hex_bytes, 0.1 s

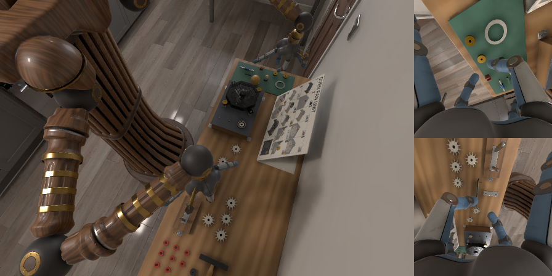R -33 801 170, 0 100 0, -49 0 87, 40, tips 0 -30 179, 144 0 159, 0 30 179, -146 0 157. L 399 975 889, -12 99 -1, -3 -1 -100, 34, tips 0 27 179, 146 0 157, 0 -27 179, -144 0 160. Base. Camera 1938, -2 91 41, 100 2 0

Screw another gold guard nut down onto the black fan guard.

800800800800800800CB480080080080080080080080080080080080080480081C800800800D2F800800800800800800800800800800800800800800800
